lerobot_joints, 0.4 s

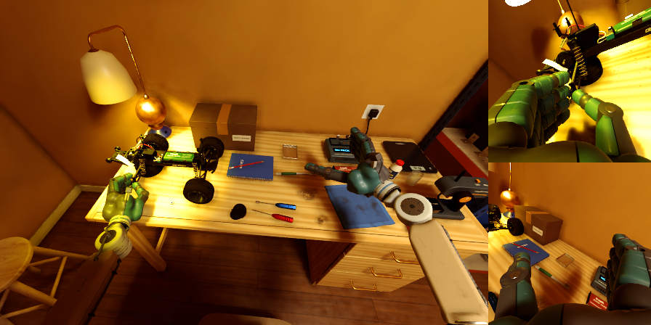R joints 3 28 100 81 -29 22, 627 -262 223, 87 48 -13, 49 -82 28, 156, tips 0 -96 181, 43 93 184, 14 93 184, -14 93 184, -43 93 184. L joints -11 21 91 -60 -19 147, 541 494 70, 91 37 -21, 24 -85 -47, 4, tips 0 19 182, 43 -11 181, 14 -11 181, -14 -11 181, -43 -11 181. Torso joints 544. Camera 100 7 695, 70 6 -71, 8 -100 0
{"right_j1.pos": 2.6, "right_j2.pos": 27.5, "right_j3.pos": 100.2, "right_j4.pos": 80.7, "right_j5.pos": -29.4, "right_j6.pos": 21.9, "right_grip.pos": 100, "right_thumb_x.pos": 0.0, "right_thumb_y.pos": -95.8, "right_thumb_z.pos": 180.6, "right_index_x.pos": 42.7, "right_index_y.pos": 92.8, "right_index_z.pos": 183.7, "right_middle_x.pos": 14.2, "right_middle_y.pos": 92.8, "right_middle_z.pos": 183.7, "right_ring_x.pos": -14.2, "right_ring_y.pos": 92.8, "right_ring_z.pos": 183.7, "right_little_x.pos": -42.7, "right_little_y.pos": 92.8, "right_little_z.pos": 183.7, "left_j1.pos": -10.5, "left_j2.pos": 21.1, "left_j3.pos": 91.3, "left_j4.pos": -60.4, "left_j5.pos": -19.4, "left_j6.pos": 146.7, "left_grip.pos": 2, "left_thumb_x.pos": 0.0, "left_thumb_y.pos": 19.1, "left_thumb_z.pos": 181.6, "left_index_x.pos": 42.7, "left_index_y.pos": -10.5, "left_index_z.pos": 180.9, "left_middle_x.pos": 14.2, "left_middle_y.pos": -10.5, "left_middle_z.pos": 180.9, "left_ring_x.pos": -14.2, "left_ring_y.pos": -10.6, "left_ring_z.pos": 180.9, "left_little_x.pos": -42.7, "left_little_y.pos": -10.5, "left_little_z.pos": 180.9, "t1.pos": 544.5}

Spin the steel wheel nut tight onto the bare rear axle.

{"right_j1.pos": 2.7, "right_j2.pos": 27.5, "right_j3.pos": 100.1, "right_j4.pos": 80.7, "right_j5.pos": -29.4, "right_j6.pos": 21.9, "right_grip.pos": 100, "right_thumb_x.pos": 0.0, "right_thumb_y.pos": -95.8, "right_thumb_z.pos": 180.6, "right_index_x.pos": 42.7, "right_index_y.pos": 92.8, "right_index_z.pos": 183.7, "right_middle_x.pos": 14.2, "right_middle_y.pos": 92.8, "right_middle_z.pos": 183.7, "right_ring_x.pos": -14.2, "right_ring_y.pos": 92.8, "right_ring_z.pos": 183.7, "right_little_x.pos": -42.7, "right_little_y.pos": 92.8, "right_little_z.pos": 183.7, "left_j1.pos": -10.4, "left_j2.pos": 21.1, "left_j3.pos": 91.6, "left_j4.pos": -59.6, "left_j5.pos": -19.6, "left_j6.pos": 145.8, "left_grip.pos": 0, "left_thumb_x.pos": 0.0, "left_thumb_y.pos": 8.1, "left_thumb_z.pos": 177.6, "left_index_x.pos": 42.7, "left_index_y.pos": -3.7, "left_index_z.pos": 177.9, "left_middle_x.pos": 14.2, "left_middle_y.pos": -3.6, "left_middle_z.pos": 177.9, "left_ring_x.pos": -14.2, "left_ring_y.pos": -4.7, "left_ring_z.pos": 178.5, "left_little_x.pos": -42.7, "left_little_y.pos": -3.6, "left_little_z.pos": 177.9, "t1.pos": 544.4}
